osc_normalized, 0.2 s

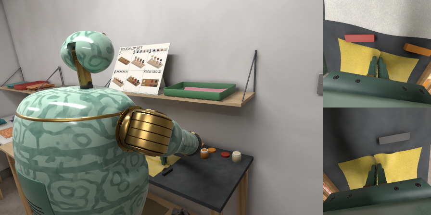R 463 61 13, 0 0 -100, -100 6 0, 5. L 466 246 13, 0 1 -100, 100 -5 0, 5. Base. Camera -304 -580 613, 74 61 -28, 61 -79 -9

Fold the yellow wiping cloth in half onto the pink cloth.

[0.000, 0.001, 0.016, -0.008, 0.004, 0.001, 1.00, 0.000, -0.002, 0.016, 0.000, 0.000, 0.000, 0.87, 0.000, 0.000, 0.000]
